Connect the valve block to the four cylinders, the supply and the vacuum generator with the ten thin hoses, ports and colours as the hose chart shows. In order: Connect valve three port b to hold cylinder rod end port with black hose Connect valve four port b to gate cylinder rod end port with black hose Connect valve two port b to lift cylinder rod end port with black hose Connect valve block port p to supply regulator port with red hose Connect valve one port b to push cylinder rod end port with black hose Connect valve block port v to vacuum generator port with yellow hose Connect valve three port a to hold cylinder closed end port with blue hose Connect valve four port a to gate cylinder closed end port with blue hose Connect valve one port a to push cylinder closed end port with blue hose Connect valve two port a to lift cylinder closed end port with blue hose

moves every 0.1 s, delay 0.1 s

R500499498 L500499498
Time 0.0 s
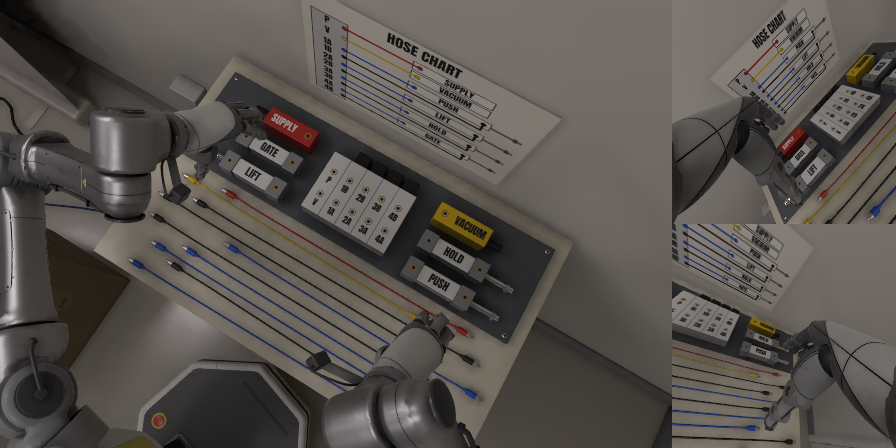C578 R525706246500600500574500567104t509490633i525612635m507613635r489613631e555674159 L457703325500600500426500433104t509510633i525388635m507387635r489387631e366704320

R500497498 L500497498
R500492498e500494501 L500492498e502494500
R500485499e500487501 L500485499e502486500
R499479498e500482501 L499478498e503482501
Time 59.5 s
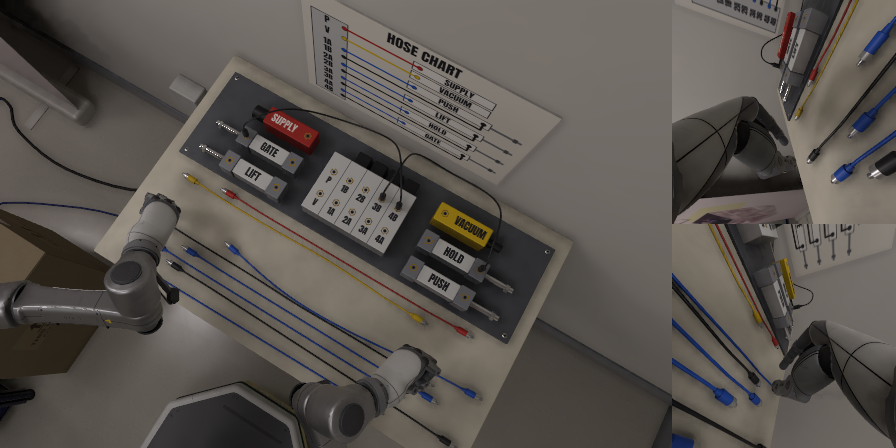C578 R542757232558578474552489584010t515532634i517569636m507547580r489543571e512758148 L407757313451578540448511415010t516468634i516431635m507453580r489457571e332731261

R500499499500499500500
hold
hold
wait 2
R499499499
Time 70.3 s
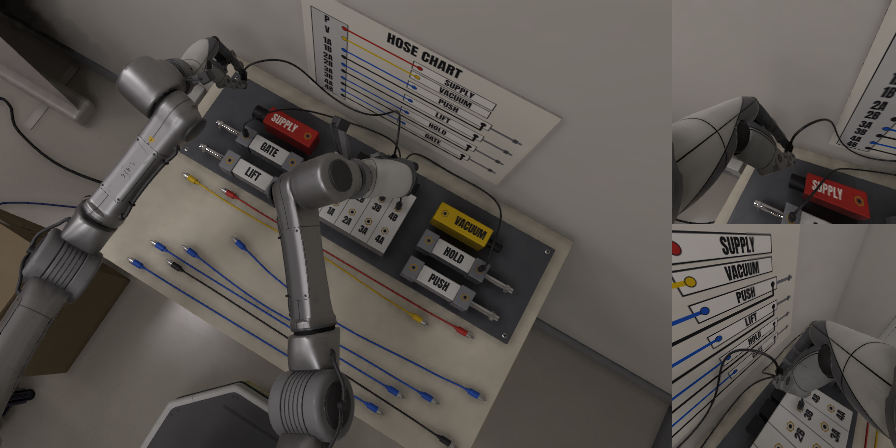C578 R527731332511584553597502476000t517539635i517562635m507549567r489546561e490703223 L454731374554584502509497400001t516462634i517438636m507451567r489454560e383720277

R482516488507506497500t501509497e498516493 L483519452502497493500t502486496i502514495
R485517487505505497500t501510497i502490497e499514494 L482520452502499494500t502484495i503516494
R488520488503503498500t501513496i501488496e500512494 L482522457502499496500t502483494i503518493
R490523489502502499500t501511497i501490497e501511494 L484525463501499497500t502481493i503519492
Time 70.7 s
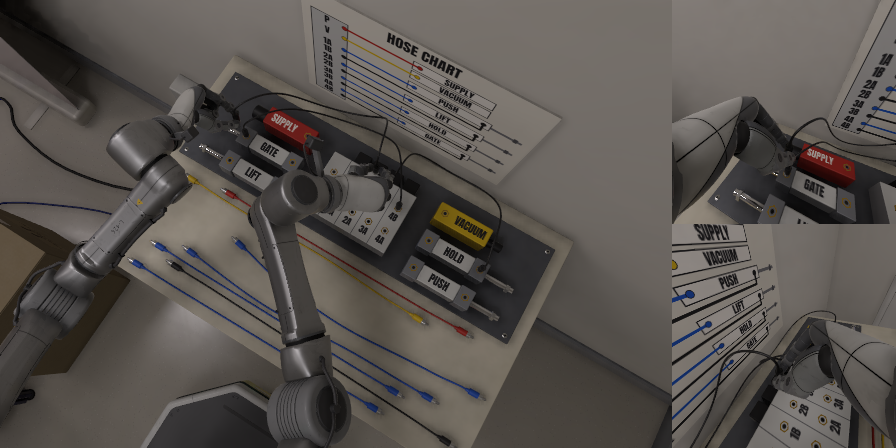C578 R519740328523576561594500465001t516538635i518562636m507549567r489546561e490714219 L447741353564576510515501401001t517462634i518438636m507451568r489454560e367744258

R494522492502501499500t501510497i501491497e502507496 L489524474t502481493
R498520494t501510497e503503498 L493521485t502481493
R500511497t501510497i502489497e500499501 L497513493t502484495i503516494m500500499
R500503498t501510497e498498503 Lt501490497i502511496
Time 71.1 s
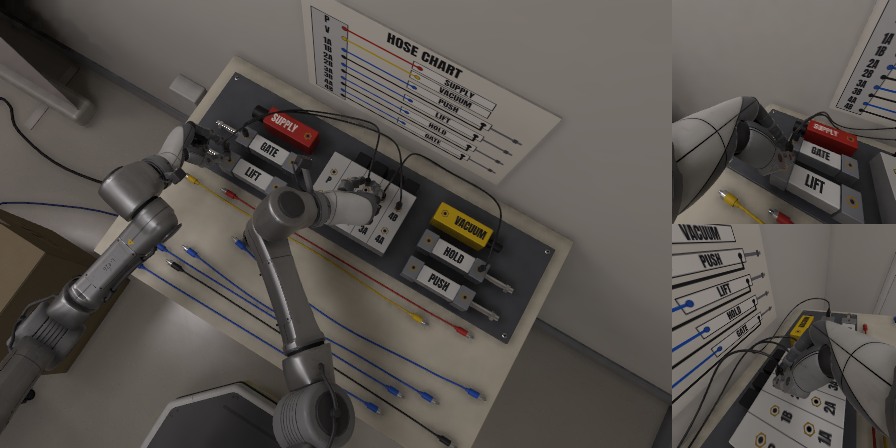C578 R516748326525575562593499464001t516538635i517563636m507549567r489546561e492716217 L443749344565575511516501401000t517461634i517438636m507451568r489454560e363750250

Ri501490497 L500499498t501492497i501509497
Rt501510497
Rt501510497
Rt501509497 Lt501491498m500500501
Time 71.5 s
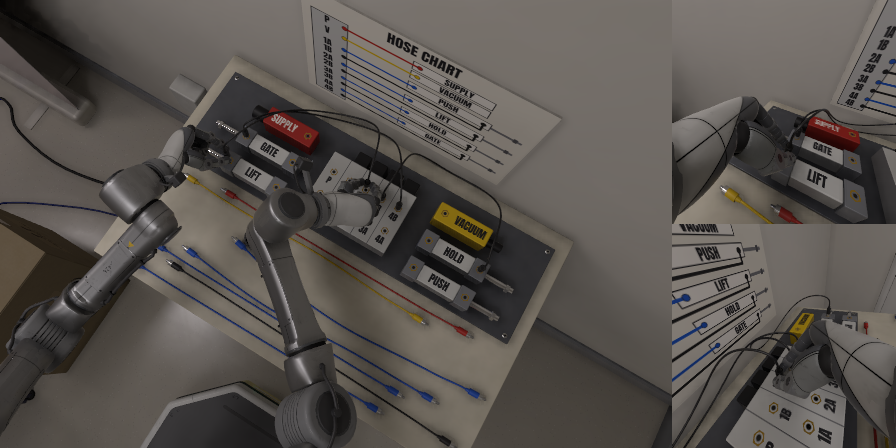C578 R516750326524575562593499464001t516538635i517562636m507549567r489546561e492717217 L442751344565575511516501401001t516462634i517438636m507451567r489454560e362751249

R501498497
hold
hold
hold
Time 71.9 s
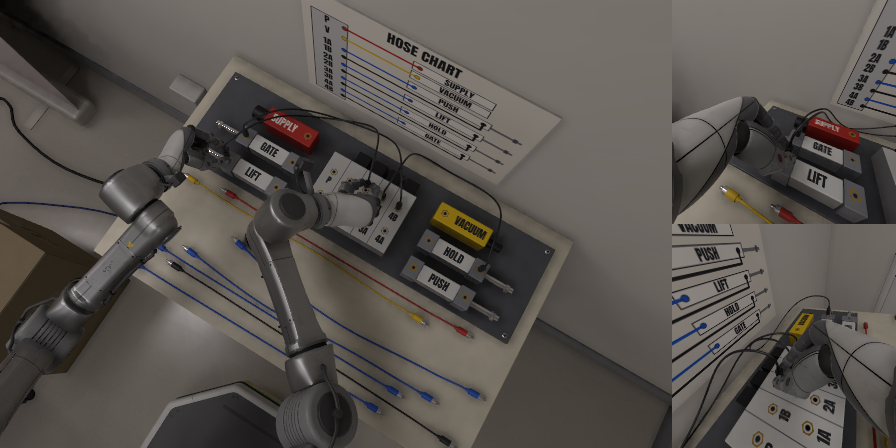C578 R516749325524575562593499464001t516538634i517562636m507549567r489546561e492717217 L442751344565575511516501401001t516462634i517438636m507451568r489454560e362751249

hold
hold
hold
R499501497t501512497i502489496m500500501 L501501498t502489497i502511497
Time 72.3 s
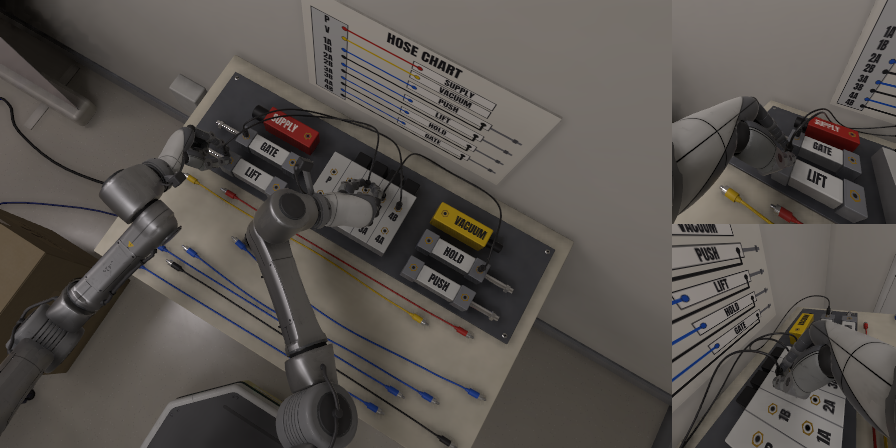C578 R516749325524575562593499464001t516538634i517562636m507549567r489546561e492717217 L442751344565575511516501401001t516462634i517438636m507451568r489454560e362751249

R498503496t502517495i503484494e500498502 L501503498500500499500t502483494i503516494
R499504497t502518494i503483493e502496502 L500504498t502483494i503518493
R501503498t502518494e500496503 L500504498t502482494
R501503498t502518494e497497503 L500504498t502483494
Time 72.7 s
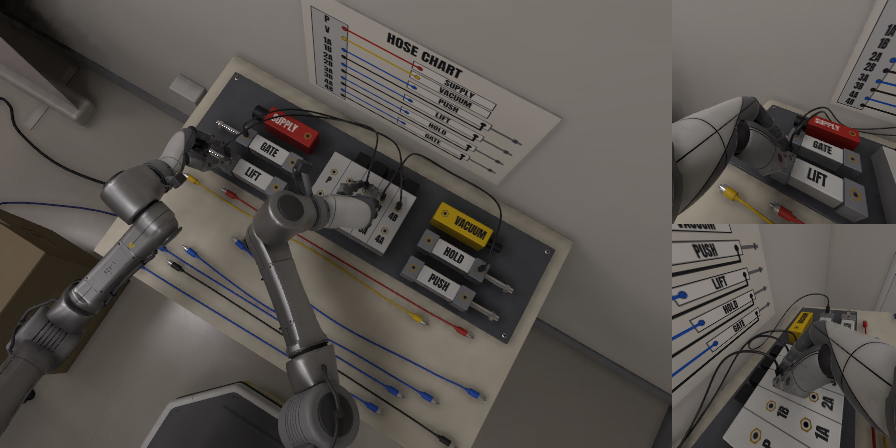C578 R516751325524575562593499464001t517538635i517562636m507549568r489546561e493717216 L443752343566575511516500401001t517462634i517438636m507451568r489454560e362751249

R500503498t502518494e497498502 L500504498t502483494
R500504498t502518494e497498503 L500503499t502483494
R501505498t502520493i503481492e498497503 L501504499t502481493i503519492
Rt503523491i504478490e498497503 L501504499t502477491i504523490
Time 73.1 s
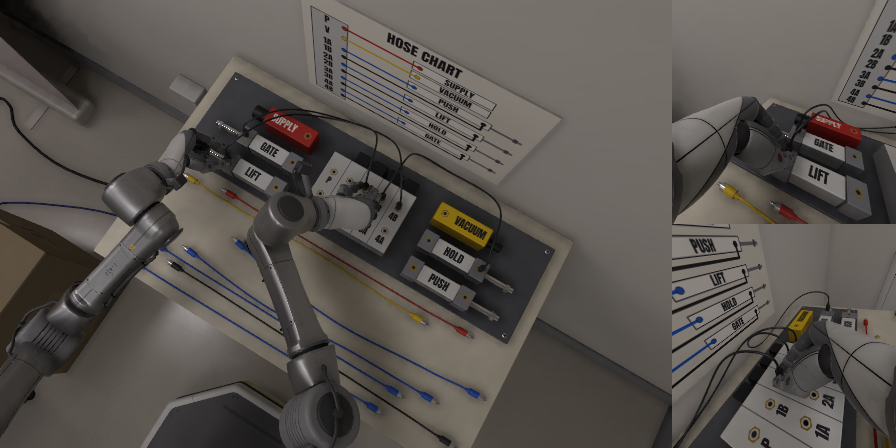C578 R516752325524575562593499464001t517538635i517562635m507549568r489546561e493716216 L442754343566574511516501401000t517462634i517438636m507451568r489454560e362752248

Rt503527489i505475488 Lt503474489i505526488
Rt504530487i505472486 Lt503471488i505529486
Rt504533485i503469484 Lt504468486i504533483
Rt505536482i506466481 Lt505465483i506536480
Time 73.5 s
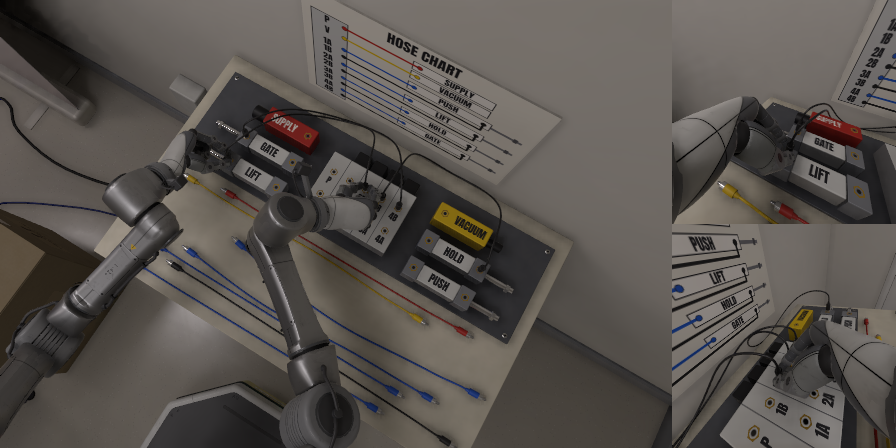C578 R516753325524575562593499464000t517539634i518561635m507549568r489546561e494716217 L442754343566574511516501401000t517461634i518438636m507451568r489454560e362752248

R501503498t505536482 L501503499t505465483
R501506498t505536482 L500506499t505465483i507535481m500500499
R501509498t505536483 L500509498t505465483
R501511499t505536483 L501511499t505466484
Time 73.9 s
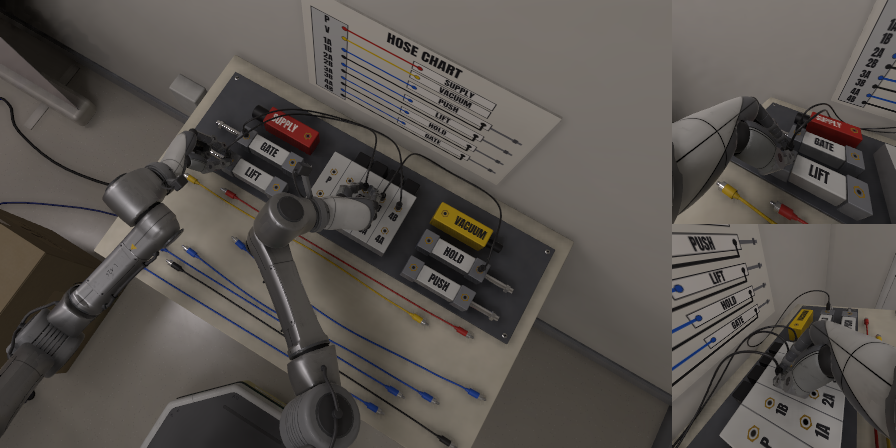C578 R516753325524574562593499464000t517539634i518561635m507549568r489546561e494716217 L442755343566574511516501401000t517460634i518439636m507451568r489454560e362752248

R502512499t505536483e497499502 L501512500t504466484
Rt505536483e499499502 L501510499t504466484
R501507498t505535483 L501507499t504466483
R501503499t505536483 L502503499t504466484
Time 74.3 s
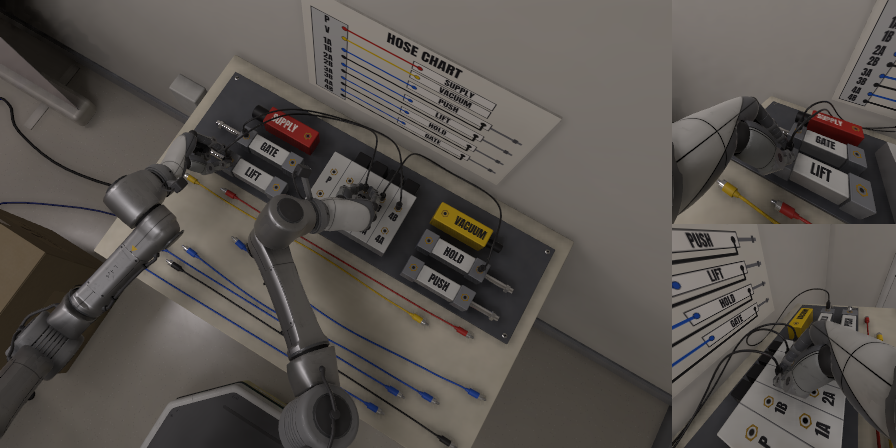C578 R516754325525574562593499464000t517539634i518561635m507549568r489546561e493716217 L442756343566574511516501401000t517460634i517439636m507451567r489454560e362752247

R501500499t505536483 L502499499t504466484
R501498499t505536483 L502497499t504466484
R501497498t505536483 L502496499t505465483
Rt505536482 Lt505465483
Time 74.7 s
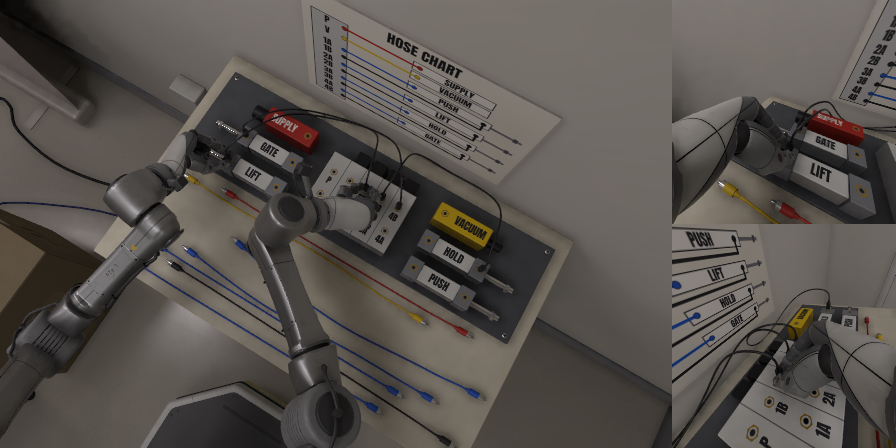C578 R516754325524575562593499464000t517539634i518561635m507549568r489546561e494716217 L442756343566575511516500401000t517461634i517439636m507451567r489454560e362752247

R500497498t504531486i505471485m499500499r500501499 Lt505465483
Rt504523491i504478491 Lt505465483
Rt504526490i504475489 Lt505465483
R500498497t502516494i503484494 Lt502478491i504523490
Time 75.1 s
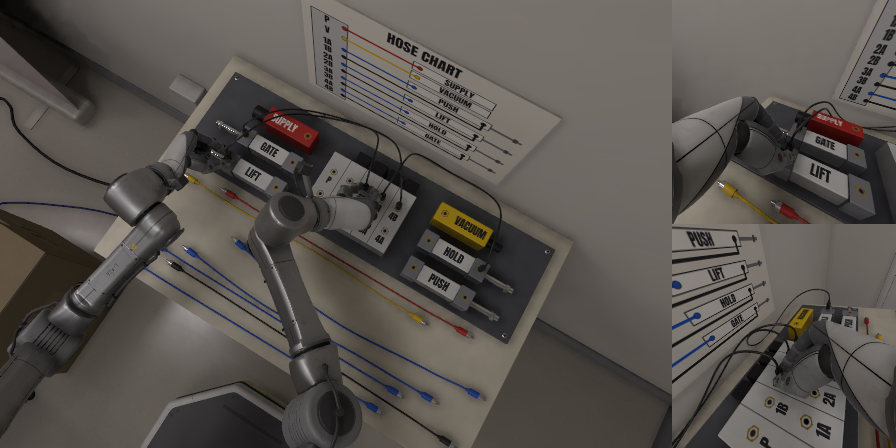C578 R516754325524575562593499464000t517539634i517562635m507549567r489547560e494716217 L442756343566575510516500401000t517461634i517439636m507451567r489454560e363752247

R500500497t500503499i501497499 L501499498t500496499i500504499
Rt500499500i501500500m500500501 L501500498t500501500i499500500
R500500498 Li498500500
Ri500500499 Lt500501500i500500499
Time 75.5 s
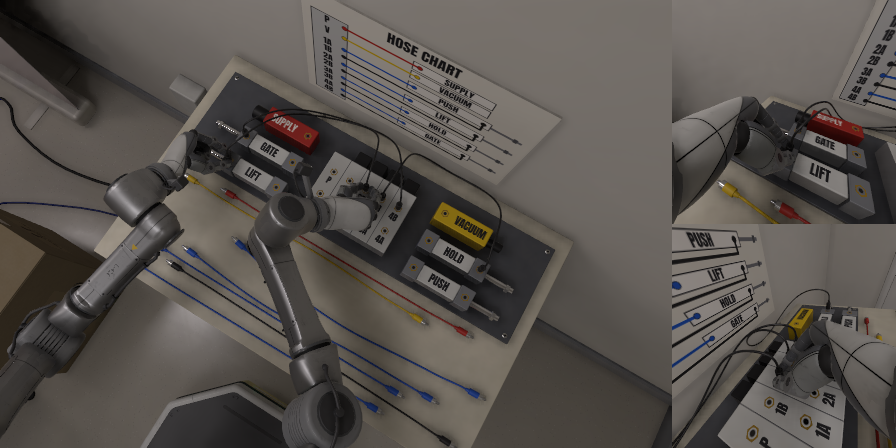C578 R516754325524575562593499464002t516537635i518563636m507549567r489547560e494716216 L442756343566575511516500401002t516462634i517437636m507451567r489454560e363752247

Rt500500499i500500499 Li500500499
R499497496t499496499i499503499 L498497499t499504500i499497499
R497489490t499493500i499506500m500498503r500498505 L491489498t499506499i499494499m500500502r500502504
R496481481499500500500t499495500i498506500m500499504 L486480495501502501500t499505500m500501507r500503507
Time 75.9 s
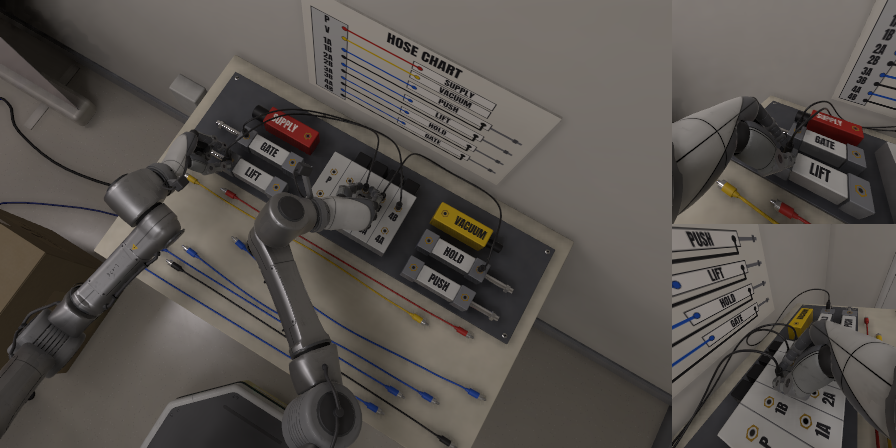C578 R515753324524575562593499464006t516535634i518565635m507549568r489547560e496717215 L442755343566575510516500401006t516465634i517435635m507451567r489454560e361752247

R499475472498501498500t500498500i499503500m500499508r500499506 L488473490503505504500t500502500i500497500m499501505r500503507
R503475469496501496500t500501500i499500500r500499506e523503489 L493472488505507507500i500500501m499501508r500501506
R508480473494500494500r500499505 L499477490506510509500m499499504r500500504
R511486478493500493500m500500502r500498504 L502483493507511510500m500499504
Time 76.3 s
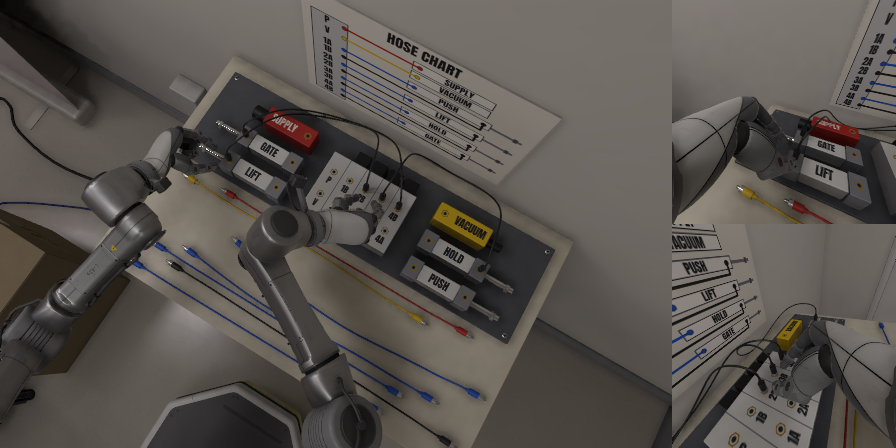C578 R515744314527576559593495464011t515532634i516570635m507547576r489545567e504719211 L437746340562578510509505401011t515468634i517430635m507453574r489457568e356750250

R511490481493501493500i500499500m500500502 L502487494508511510500m500500502
R510491483493501494500m500500502 L502489493509511510500m500500502r500500501
R511491484492501494500m500500502r500500501 L503490493510511510500m500500502
R512492484492502493500m500501502 L504490493510510509500m500500502
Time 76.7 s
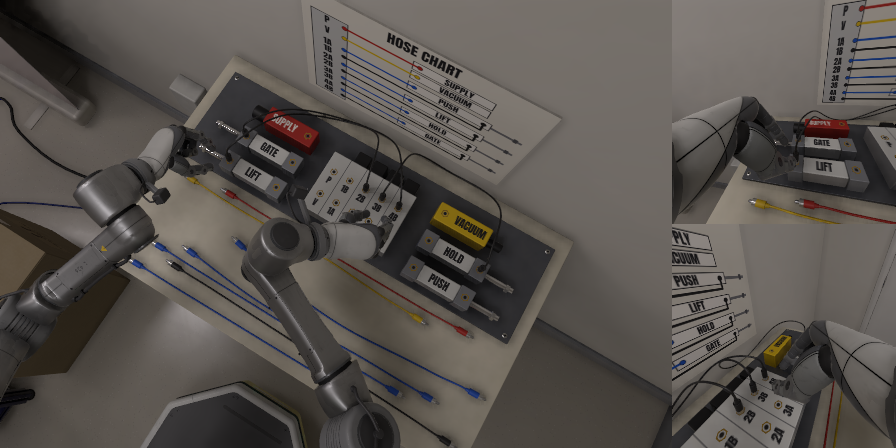C578 R520740306534579551592483465010t516532634i516570635m507547578r489543571e510719208 L437740338551585511491518402010t515468634i517431636m507453578r489457571e351744255

R513493484493502493500 L503491494510509508500
R512494485493501494500 L503493494510509508500
R512494486493501494500e497507497 L503493494511509508500
R513494486493502494500e486518495 L503494493511508507500
